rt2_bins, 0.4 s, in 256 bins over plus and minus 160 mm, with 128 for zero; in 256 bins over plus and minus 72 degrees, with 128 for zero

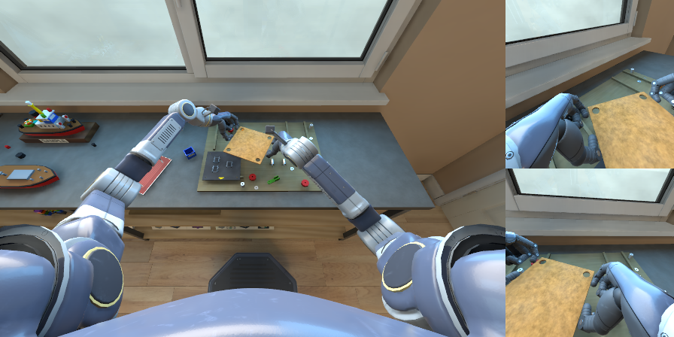R 553 -70 78, 22 48 -85, 91 -41 1, 20, tips 16 22 107, 17 71 108, 6 44 74, -10 40 66, -22 39 60. L 630 74 78, -19 -49 -85, -93 36 0, 20, tips 17 -22 107, 17 -72 108, 6 -43 74, -10 -40 66, -21 -39 60. Base. Head 0 57. Camera 104 -2 630, 54 0 -84, 0 -100 0

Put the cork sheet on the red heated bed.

0 128 128 128 128 128 128 203 128 129 128 128 128 128 128 128 128 128 128 128 128 128 128 128 128 128 128 128 128 196 128 128 128 128 128 128 128 128 128 128 128 128 128 128 128 128 138 128 128 128
